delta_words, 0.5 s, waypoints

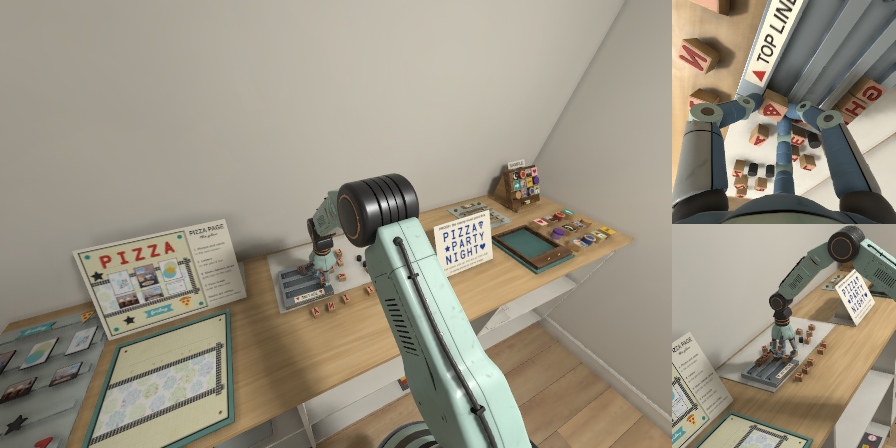R -50 682 544, -2 100 5, -34 -5 94, 20, tips 0 -34 146, 8 5 146, -8 5 146. Base. Camera 736, 0 62 79, 100 0 0

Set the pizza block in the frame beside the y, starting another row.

R right 2 down 7 away 1 close 14t500510497i498495498m502493497 B500500500
